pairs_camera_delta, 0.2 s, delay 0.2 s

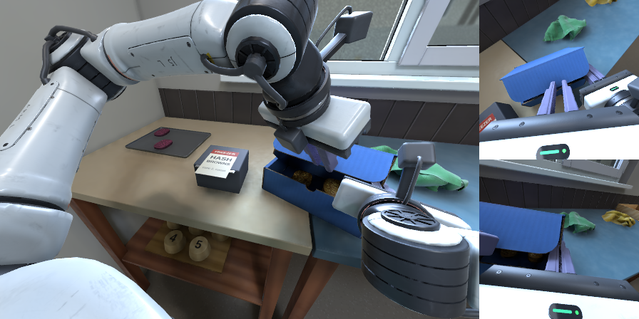R 295 60 350, 58 -9 81, 78 34 -53, 3. L 165 3 321, 55 42 73, 58 44 -69, 16. Base. Head 34 33. Camera 350, 0 -84 -54

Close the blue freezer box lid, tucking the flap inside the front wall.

R: position x=+0 y=+0 z=+0 rotation rx=+0.2 ry=+0.0 rz=+0.0 grip=+79 | L: position x=+0 y=+0 z=+1 grip=+1 | base forward=+0 left=+0 turn_left=+0.0
